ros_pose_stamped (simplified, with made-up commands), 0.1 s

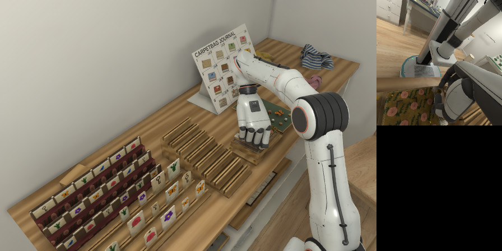R 448 -269 868, 2 0 -100, -79 61 -1, 8, tips 24 46 154, 25 88 156, 9 63 97, -14 58 86, -31 57 79. Base. Camera 92 475 1634, 52 -56 -65, -75 -66 -3
pose: {position: {x: 0.4481, y: -0.2692, z: 0.8679}, orientation: {x: -0.442, y: 0.897, z: -0.003, w: 0.009}}
gripper: {position: 0.0084}
thumb: {thumb_x: 0.0242, thumb_y: 0.0457, thumb_z: 0.1542}
index: {index_x: 0.0250, index_y: 0.0884, index_z: 0.1564}
middle: {middle_x: 0.0092, middle_y: 0.0626, middle_z: 0.0966}
ring: {ring_x: -0.0140, ring_y: 0.0582, ring_z: 0.0856}
little: {little_x: -0.0309, little_y: 0.0565, little_z: 0.0787}
base: {forward: 0.0000, left: 0.0000, turn_left: 0.000}

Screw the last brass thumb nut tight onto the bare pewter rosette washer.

pose: {position: {x: 0.4471, y: -0.2670, z: 0.8669}, orientation: {x: -0.629, y: 0.777, z: 0.001, w: -0.001}}
gripper: {position: 0.0088}
thumb: {thumb_x: 0.0243, thumb_y: 0.0452, thumb_z: 0.1542}
index: {index_x: 0.0250, index_y: 0.0886, index_z: 0.1563}
middle: {middle_x: 0.0092, middle_y: 0.0616, middle_z: 0.1046}
ring: {ring_x: -0.0140, ring_y: 0.0582, ring_z: 0.0906}
little: {little_x: -0.0300, little_y: 0.0565, little_z: 0.0807}
base: {forward: 0.0001, left: 0.0000, turn_left: 0.000}
